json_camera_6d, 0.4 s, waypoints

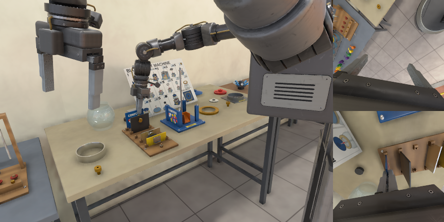R -137 -3 1100, -11 96 27, 54 29 -79, 3. L -183 -34 422, -15 91 38, 88 30 -37, 110. Base. Camera 497, -7 -92 -37
{"right": {"position": [-0.137, -0.003, 1.100], "rotation": [0.832, -0.056, 0.552, 0.543, 0.287, -0.790], "gripper": 0.003}, "left": {"position": [-0.183, -0.034, 0.422], "rotation": [0.450, -0.282, 0.847, 0.881, 0.296, -0.369], "gripper": 0.110}, "base": [0.000, 0.000, 0.000]}

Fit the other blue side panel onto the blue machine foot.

{"right": {"position": [-0.129, -0.072, 1.089], "rotation": [0.751, -0.093, 0.653, 0.653, 0.249, -0.715], "gripper": 0.000}, "left": {"position": [-0.183, -0.034, 0.422], "rotation": [0.450, -0.282, 0.848, 0.881, 0.296, -0.369], "gripper": 0.110}, "base": [0.000, 0.000, 0.000]}
